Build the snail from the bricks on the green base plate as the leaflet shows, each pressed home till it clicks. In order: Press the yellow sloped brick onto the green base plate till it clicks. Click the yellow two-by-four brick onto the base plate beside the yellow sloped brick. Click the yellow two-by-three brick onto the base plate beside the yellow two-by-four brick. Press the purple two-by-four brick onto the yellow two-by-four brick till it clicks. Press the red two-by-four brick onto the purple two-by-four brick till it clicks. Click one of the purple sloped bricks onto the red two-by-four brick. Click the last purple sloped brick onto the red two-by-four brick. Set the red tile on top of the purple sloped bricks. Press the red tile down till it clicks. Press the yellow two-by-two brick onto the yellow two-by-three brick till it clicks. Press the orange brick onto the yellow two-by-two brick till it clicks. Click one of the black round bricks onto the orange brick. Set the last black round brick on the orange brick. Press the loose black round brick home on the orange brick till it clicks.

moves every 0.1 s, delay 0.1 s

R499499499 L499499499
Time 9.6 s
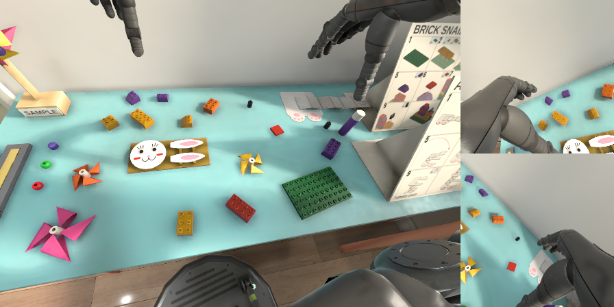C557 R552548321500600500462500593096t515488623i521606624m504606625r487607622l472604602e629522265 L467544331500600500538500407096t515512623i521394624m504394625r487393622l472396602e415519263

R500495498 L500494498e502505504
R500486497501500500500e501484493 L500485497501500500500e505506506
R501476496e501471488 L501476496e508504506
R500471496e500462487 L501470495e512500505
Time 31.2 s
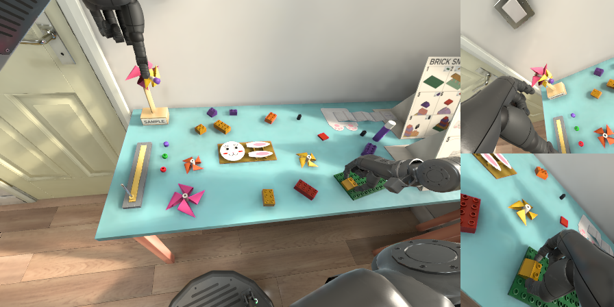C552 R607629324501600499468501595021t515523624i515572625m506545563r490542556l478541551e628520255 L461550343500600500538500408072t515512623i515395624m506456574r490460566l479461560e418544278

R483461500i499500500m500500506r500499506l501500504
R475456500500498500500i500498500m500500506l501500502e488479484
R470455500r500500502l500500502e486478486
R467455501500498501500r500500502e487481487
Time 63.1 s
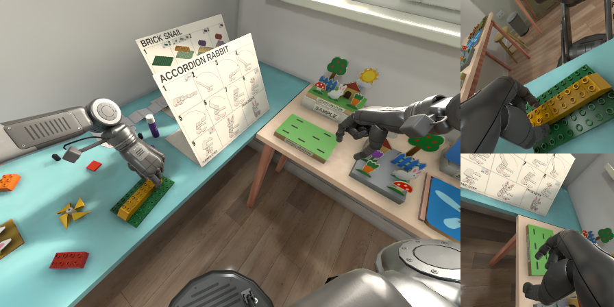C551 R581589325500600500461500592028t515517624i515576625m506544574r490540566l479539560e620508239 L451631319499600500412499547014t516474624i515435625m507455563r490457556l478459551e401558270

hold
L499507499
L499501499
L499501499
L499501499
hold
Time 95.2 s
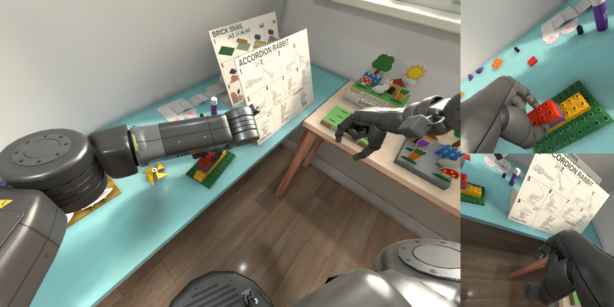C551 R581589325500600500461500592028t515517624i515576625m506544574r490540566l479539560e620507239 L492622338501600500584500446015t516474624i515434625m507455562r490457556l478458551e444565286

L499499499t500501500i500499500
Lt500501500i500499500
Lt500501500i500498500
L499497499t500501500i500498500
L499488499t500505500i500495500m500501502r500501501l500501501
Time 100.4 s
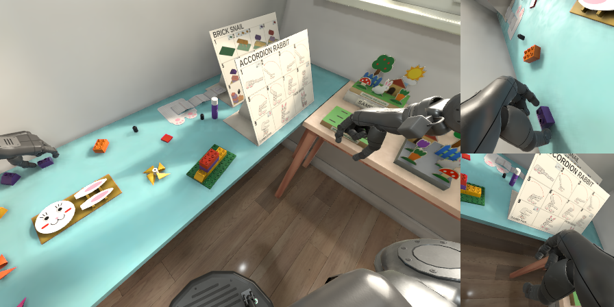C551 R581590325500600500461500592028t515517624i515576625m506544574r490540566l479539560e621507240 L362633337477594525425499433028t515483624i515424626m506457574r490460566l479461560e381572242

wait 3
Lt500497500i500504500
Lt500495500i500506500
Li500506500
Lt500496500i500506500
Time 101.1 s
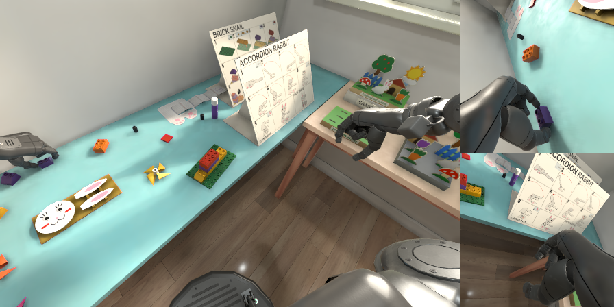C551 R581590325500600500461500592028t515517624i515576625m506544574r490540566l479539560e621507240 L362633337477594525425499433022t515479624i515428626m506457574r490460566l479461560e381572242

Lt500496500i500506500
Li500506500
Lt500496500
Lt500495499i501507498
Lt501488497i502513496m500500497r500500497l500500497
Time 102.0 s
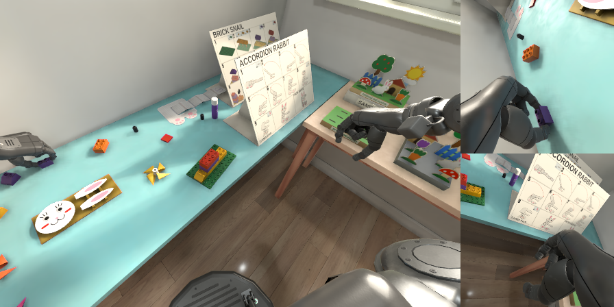C551 R581590325500600500461500592028t515517624i515576625m506544574r490540566l479539560e621508240 L362633337477594525425499433015t516476624i516435625m506457571r490460563l479461557e381572242

L520474500500506500500m500500497l501499498
L538475500500511500500m500500497r500500497l500500498
L551480500500514499500e495490494
L556484500500516499500m500500497r500499497l500500498e498491498
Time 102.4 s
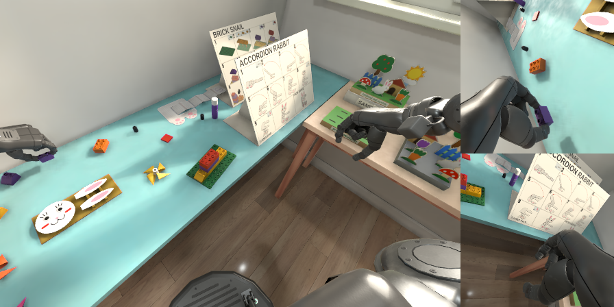C551 R581590325500600500461500592028t515517624i515576625m506544574r490540566l479539560e621507240 L369625338479594527421499439015t515475624i515434625m506457568r490460560l479460554e379568240

L559489500500517499500e500494502
L559489500500517500500m500500497l500499498e503496506
L559492500500517500500e505498510
L558491501500517499500m500499498r499499499e507498513
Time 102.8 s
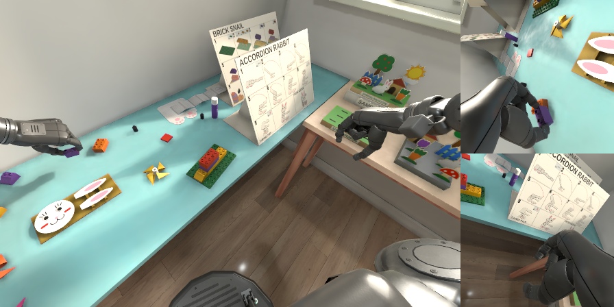C551 R581589325500600500461500592028t515517624i515576625m506544574r490540566l479539560e621507239 L393619338486594531409500459015t515475624i515434625m506456565r490459557l479459552e379565240

L558493501500517499500e508499516
L558492501500516500500
L559492501500516500500m500499500r500499499l500499499
L558491501500516499500
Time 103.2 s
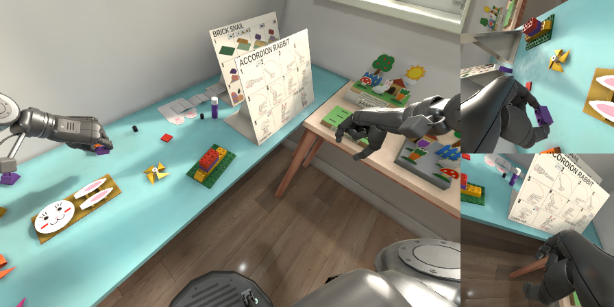C551 R581589325500600500461500592028t515517624i515576625m506544574r490540566l479539560e620508239 L417616338493594534402500481016t515475624i515434625m506456563r490458557l478459552e382565246

L558492500500517499500e517498525
L558492500500517499500e520496527
L557491501500517500500
L558492501500517500500
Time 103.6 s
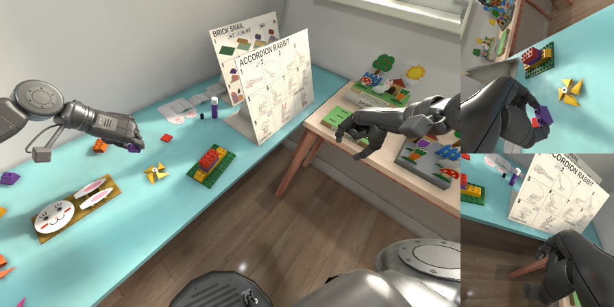C551 R581589325500600500461500592028t515517624i515576625m506544574r490540566l479539560e620507239 L440613339502594534400500504016t515475624i515434625m506455563r490457556l478458551e388564255

L558492501500516499500
L558493501500516499500e531498528
L558493500500516499500e535496529
L556494501501516500500
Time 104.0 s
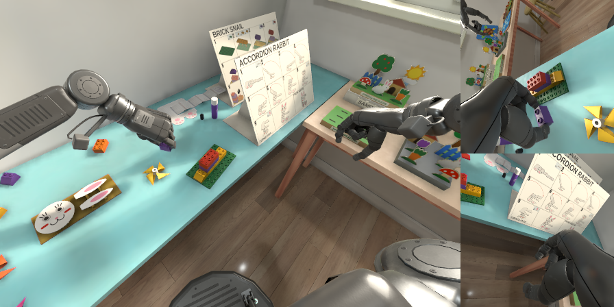C551 R581590325500600500461500592028t515517624i515576625m506544574r490540566l479539560e620507239 L464611340510594532404501527016t515475624i515434625m506455563r490457556l478458551e399564267

L549496500501514500500
L542498500500512500500
L534501500500510500500
L528504500500508500500
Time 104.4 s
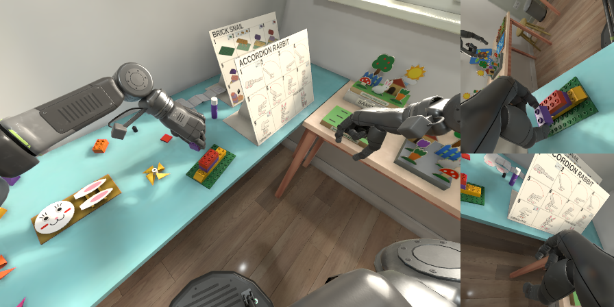C551 R581590325500600500461500592028t515517624i515576625m506544574r490540566l479539560e620507239 L485609340516594530411500546016t515475624i515434625m506455563r490457556l478458551e414564277

L519510500500506500500e519503508
L511514499
L504510499
L500504499
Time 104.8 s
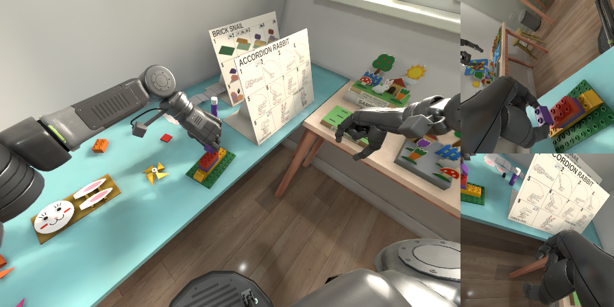C551 R581589325500600500461500592028t515517624i515576625m506544574r490540566l479539560e620507239 L494613340518594528415500553016t515475624i515434625m506455563r490457556l478458551e422565280

hold
L499499499
hold
L499500499501501500500
L498502497501501501500
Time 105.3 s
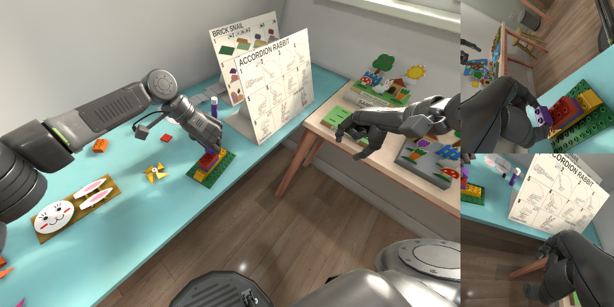C551 R581589325500600500461500592028t515517624i515576625m506544574r490540566l479539560e620507239 L494614340518594528415500553016t515475624i515434625m506455563r490457556l478458551e422566280

L498504497
L499503498501500501500
L500503499
L500502499
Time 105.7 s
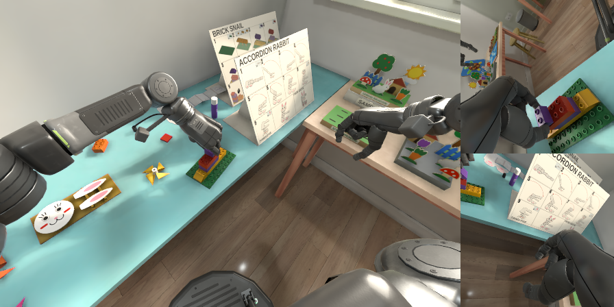C551 R581589325500600500461500592028t515517624i515576625m506544574r490540566l479539560e620507239 L494616340517594530416498554016t515475624i515434625m506455563r490457556l478458551e422567280

L499502499
hold
hold
L499503499t502479494i504522493
L499505499t503467487i506533485m500500501r500500501l501501501
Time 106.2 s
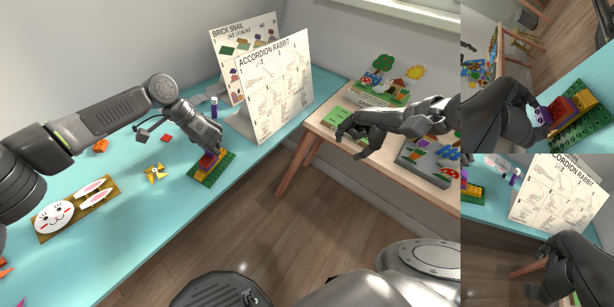C551 R581589325500600500461500592028t515517624i515576625m506544574r490540566l479539560e620507239 L494616340517594530416498554016t515475624i515434625m506455563r490457556l478458551e421567280

L499507499t504461483i507538481
L498509500t504460483i507539481r500499500
L498510500i507539480
L498511499m500500499l500499499
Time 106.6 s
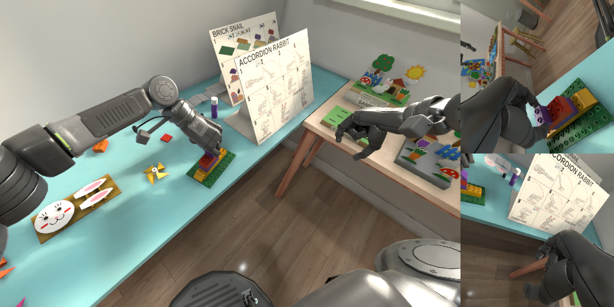C551 R581589325500600500461500592028t515517624i515576625m506544574r490540566l479539560e620507239 L494617340518594530416498554015t515474624i516435625m506455563r490458557l479459552e421568280

hold
L499511500
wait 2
L499506499
L499501499
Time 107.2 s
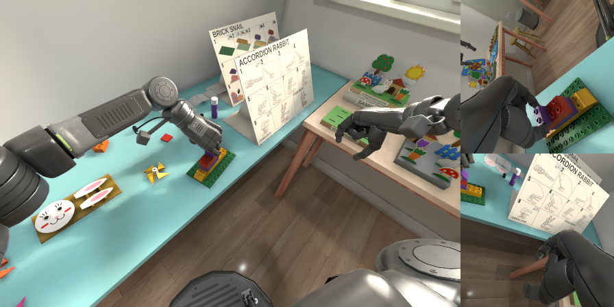C551 R581589325500600500461500592028t515517624i515576625m506544574r490540566l479539560e620507240 L494618340518594530416499554015t514474624i515435625m506455563r490457556l478458551e422568280

L499501499
L499501499
hold
hold
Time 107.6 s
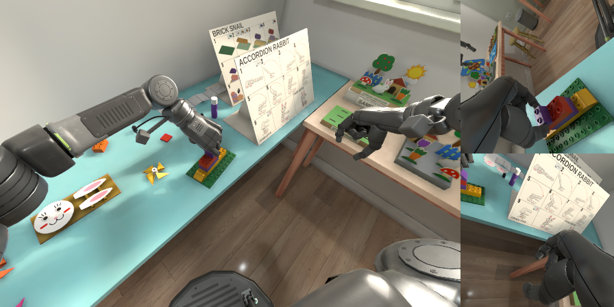C551 R581589325500600500461500592028t515517624i515576625m506544574r490540566l479539560e620507239 L494617340517594530416499554015t514474624i515435625m506455563r490457556l478458551e421568280

hold
L499501499t502479494i504521493
L499500499t499500500i500501500
L499499499t500501500i500499500
Lt500501500i500499500
Lt500501500i500499500
L500497499t500502500i500498500
L500488499t500507499i500492499m500501504r500502503l500502503
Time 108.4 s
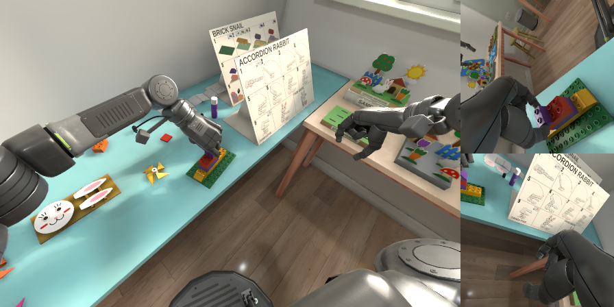C551 R581589325500600500461500592028t515517624i515576625m506544574r490540566l479539560e620507239 L494617340517594530416498554019t514477624i515432626m506455563r490457556l478458551e421568280

L498479499500499500500t500507500i500491500m500502507r500501503l500501503e498486500
L489477498499493500500t501505500i500494500m500501508r500502506l501502506e487484496
L480481497498486501500t501501500m500500507l500501503e477486491
L474489495497482501500m500500505e472490487
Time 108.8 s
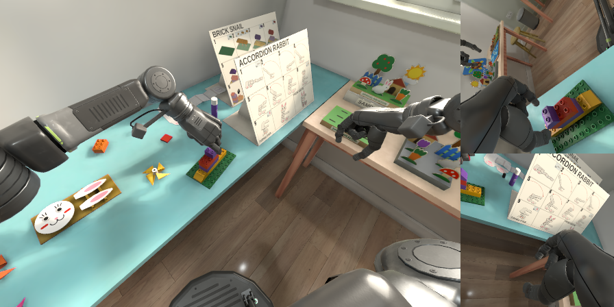C551 R581590325500600500461500592028t515517624i515576625m506544574r490540566l479539560e620507239 L492611340516594530414498551029t514483624i515423626m506457569r490458560l478459554e419564279

L473493496497481500500r500500502l500500502e472491485
L473497496497481500500r500500502
L473499496497480501500r500500502
L472500496497480501500r500500502l500500501
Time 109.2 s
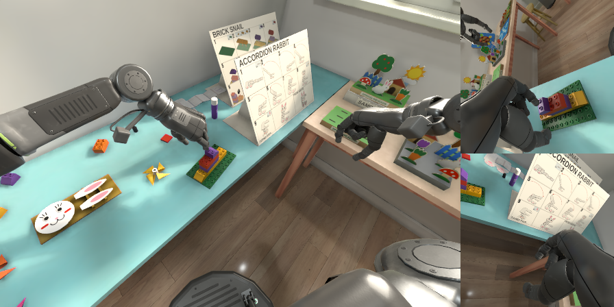C551 R581590325500600500461500592028t515517624i515576625m506544574r490540566l479539560e620507239 L482608338508595529404499527028t515483624i515423626m506457574r490459563l478460557e408560274

L472501496498481500500l500500501
L471501496498480500500
L472501496497480500500r500501501e480490483
L472501496497481500500l501501501e483489485
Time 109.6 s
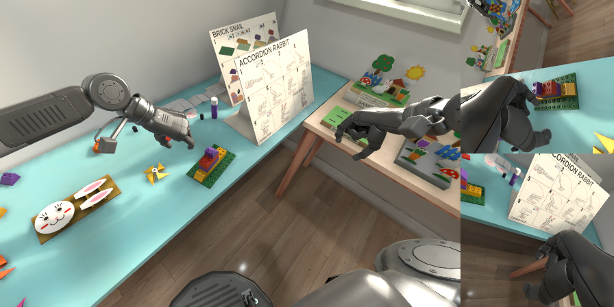C551 R581590325500600500461500592028t515517624i515576625m506544574r490540566l479539560e620507239 L470609337499596526400499500028t515483624i515423626m506457574r490459565l478460559e398558267

L472501496497481499500e483490484
L472501496497480499500
L471501496497480499500
L471501497497480499500
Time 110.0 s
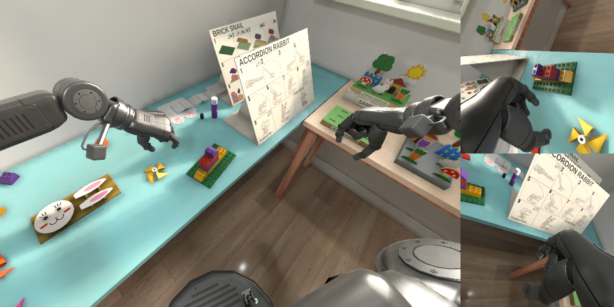C551 R581589325500600500461500592028t515517624i515576625m506544574r490540566l479539560e620507239 L459609335493598521404499473028t515483624i515423626m506457574r490460566l479461560e392554260

L471501497497480499500
L472501497498481499500
L472501496498481498500
L471501496498480498500e490491484
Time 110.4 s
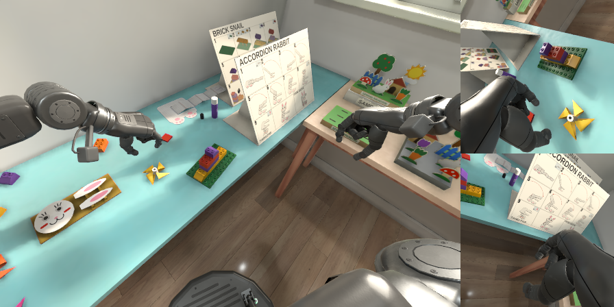C551 R581589325500600500461500592028t515517624i515576625m506544574r490540566l479539560e620508239 L448610334490598515415499447028t515483624i515423626m506457574r490460566l479461560e386551254

L470501496498480498500e491490485
L471501497498480498500
L471502496498480498500
L471501497498480498500
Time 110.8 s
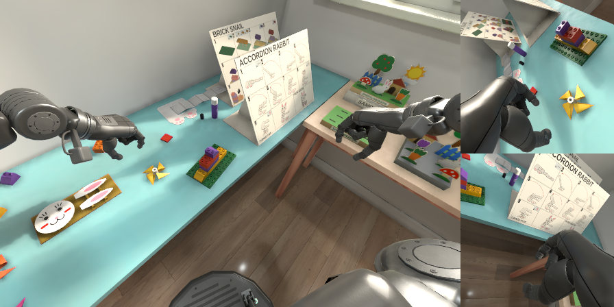C551 R581589325500600500461500592028t515517624i515576625m506544574r490540566l479539560e620508239 L436611333489599509433500426028t515483624i515423626m506457574r490460566l479461560e382548247

L471501496498481498500
L471501497499481497500
L471501496499480497500
L471501496499480497500e495498489
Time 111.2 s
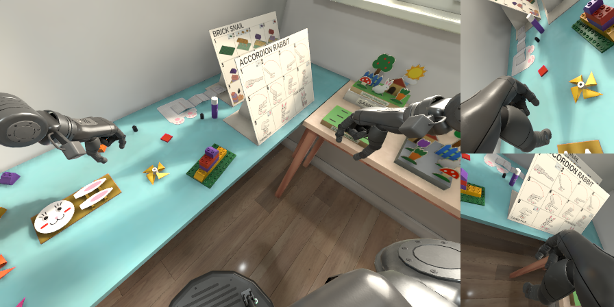C551 R581589325500600500461500592028t515517624i515576625m506544574r490540566l479539560e620508239 L425612331491600504455500411028t515483624i515423626m506457574r490460566l479461560e379548242

L470501496499480498500e495496488
L471501496499481498500e496497490
L471502496500481497500
L471501496500480497500
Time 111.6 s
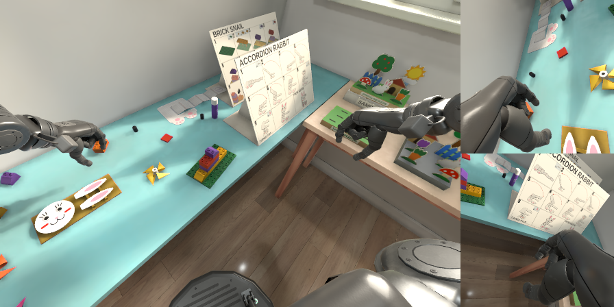C551 R581589325500600500461500592028t515517624i515576625m506544574r490540566l479539560e620508239 L413613330494600501481499402028t515483624i515423626m506457574r490460566l479461560e377547237

L471502496500480497500
L471501497500480497500
L471502496500480497500
L470501496500480497500
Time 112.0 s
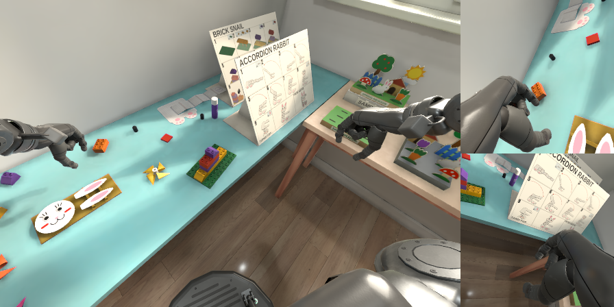C551 R581589325500600500461500592028t515517624i515576625m506544574r490540566l479539560e620508240 L402614329499600500509500400028t515483624i515423626m506457574r490460566l479461560e375548233

L471501496501481498500e498500494
L471501496501481498500e498499494
L471501496501480498500e498501494
L471502496501480497500e498502494
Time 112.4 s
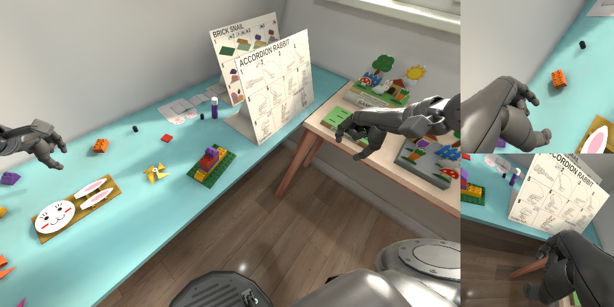C551 R581589325500600500461500592028t515517624i515576625m506544574r490540566l479539560e621508240 L390614327503600501535500406028t515483624i515423626m506457574r490460566l479461560e374549230

L473501496502481498500
L482501497501488499500
hold
hold
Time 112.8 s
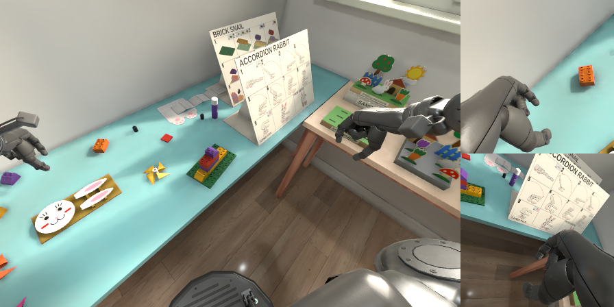C551 R581589325500600500461500592028t515517624i515576625m506544574r490540566l479539560e621508240 L380615326505600504557500418028t515483624i515423626m506457574r490460566l479461560e374550228

hold
hold
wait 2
L501500500
hold
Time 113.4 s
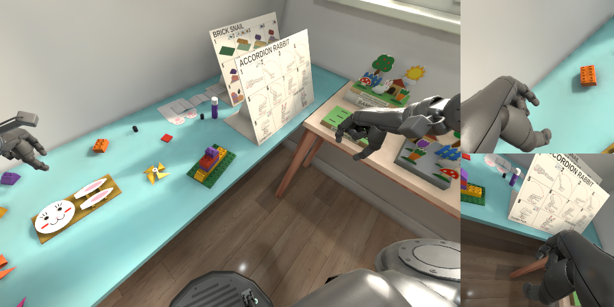C551 R581589325500600500461500592028t515517624i515576625m506544574r490540566l479539560e621508240 L380615326505600503557500418028t515483624i515423626m506457574r490460566l479461560e374550228

hold
hold
L488500498501492499500
L477500496502484498500
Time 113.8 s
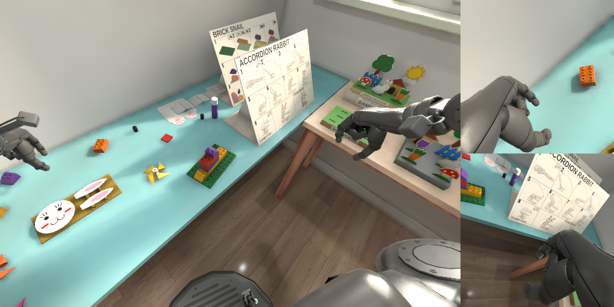C551 R581589325500600500461500592028t515517624i515576625m506544574r490540566l479539560e620508240 L380615326505600504558500418028t515483624i515423626m506457574r490460566l479461560e374550229

L470501495502480498500
L471502495502480498500
L472502496502480498500
L472501496503480498500e501499503
